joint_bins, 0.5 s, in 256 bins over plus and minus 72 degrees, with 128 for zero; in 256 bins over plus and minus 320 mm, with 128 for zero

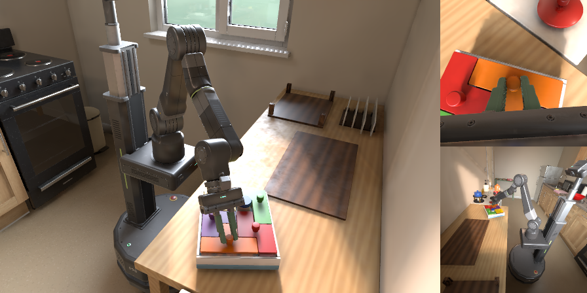R joints 34 39 84 -16 20 22, 558 -431 879, 46 -42 -79, -67 -74 0, 21. Torso joints 331. Base. Camera 765 -932 1487, -37 77 -52, 89 45 3

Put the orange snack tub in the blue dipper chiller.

127 120 132 129 132 127 79 128 128 128 128
